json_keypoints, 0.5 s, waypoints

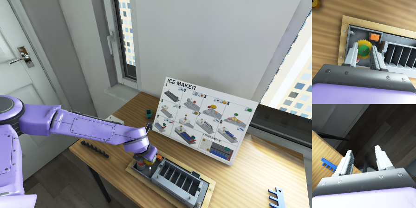R 309 -549 232, 23 -29 -93, -78 -62 0, 56. L 456 178 63, 33 -7 -94, -21 -98 0, 33. Base. Camera 131 29 640, 73 27 -63, 34 -94 0
{"right": {"points": [280.7, -513.5, 343.0, 338.3, -525.4, 231.8, 278.8, -572.5, 231.9]}, "left": {"points": [416.5, 186.6, 175.5, 450.7, 152.1, 62.6, 461.8, 203.8, 62.6]}, "base": [0.0, 0.0, 0.000]}

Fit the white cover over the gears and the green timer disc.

{"left": {"points": [436.9, 224.8, 211.3, 475.3, 194.0, 98.8, 474.9, 246.9, 96.6]}, "base": [-0.2, 0.0, -0.001]}
